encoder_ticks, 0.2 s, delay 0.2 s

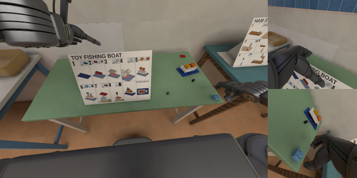R joints 78 109 -101 113 46 -35 22, 362 -574 66, 0 -39 -92, 100 0 0, 52, tips 12 7 104, 20 71 105, 5 71 105, -9 34 55, -18 33 50. L joints 145 48 -118 135 67 -72 154, 477 125 364, 53 -51 -67, -69 -73 1, 81, tips 13 10 103, 18 -89 104, 3 -89 105, -11 -90 102, -24 -88 86. Torso joints 617. Base. Camera 121 -8 536, 56 -5 -83, -10 -100 0
2932,3294,895,3338,2573,1644,2297,52,12,7,104,20,71,105,5,71,105,-9,34,55,-18,33,50,3702,2597,705,3587,2815,1225,3800,81,13,10,103,18,-89,104,3,-89,105,-11,-90,102,-24,-88,86,617,0,0,2048

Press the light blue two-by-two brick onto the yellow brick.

2931,3293,885,3337,2561,1649,2309,50,12,9,104,20,70,105,5,70,105,-9,34,55,-18,32,50,3702,2597,705,3587,2815,1225,3801,81,13,10,103,18,-89,104,3,-89,105,-11,-90,102,-24,-88,86,617,0,0,2048
